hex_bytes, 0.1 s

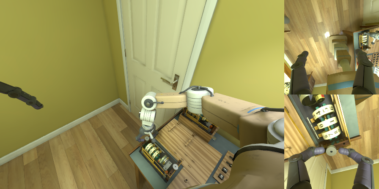R 30 659 353, 0 100 0, -95 0 -31, 33, tips 0 -25 129, 0 24 130. L -331 208 168, 0 100 0, 87 0 50, 126, tips 0 75 146, 0 -74 147. Base. Head -30 40. Camera 738, 0 65 76, 100 0 0

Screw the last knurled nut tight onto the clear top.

800800800800800800BC5800800800800800800800800800800800800000800800800800800800800800800800800
